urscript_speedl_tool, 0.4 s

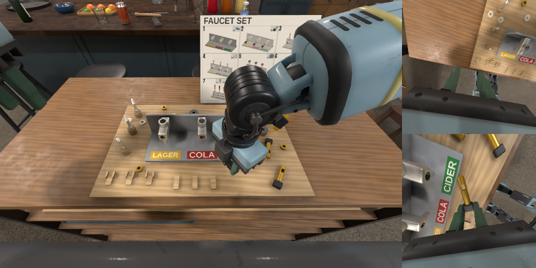R 74 358 190, 1 100 0, 54 -1 -84, 21. L -316 185 223, 0 100 0, 100 0 0, 40. Base. Head 0 51. Camera 438, 0 78 63, 100 0 0

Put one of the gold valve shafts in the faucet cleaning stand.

speedl(in_tool([-0.166, -0.131, -0.064, 0.01, 0.00, -1.19]), a=5) # right
rq_move(255) # right
speedl(in_tool([0.000, 0.000, 0.000, 0.00, 0.00, 0.00]), a=5) # left
rq_move(162) # left
set_base([0.000, 0.000, 0.000])
set_head([0.00, 0.00])
